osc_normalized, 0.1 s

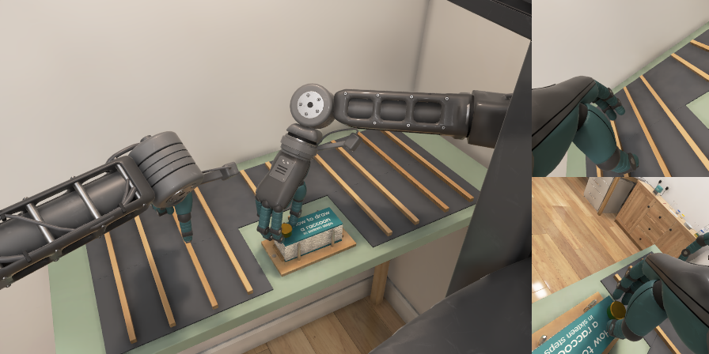R 508 22 891, 0 1 -100, -52 85 1, 31, tips 15 24 124, 24 70 125, 6 70 125, -10 40 66. L 536 198 947, 2 1 -100, -99 -12 -3, 61, tips 15 -9 124, 24 -85 125, 6 -85 125, -10 -40 66. Base. Camera -22 193 1469, 75 -20 -63, -31 -95 -6

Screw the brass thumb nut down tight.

[-0.001, -0.006, 0.001, 0.004, 0.003, 0.300, 0.38, 0.000, 0.000, 0.000, 0.000, 0.000, 0.000, 0.000, 0.000, 0.000, 0.000, 0.000, 0.000, 0.000, 0.000, 0.000, 0.000, 0.000, 0.000, -0.27, 0.000, 0.000, 0.000, 0.000, 0.000, 0.000, 0.000, 0.000, 0.000, 0.000, 0.000, 0.000, 0.000, 0.000, 0.000]
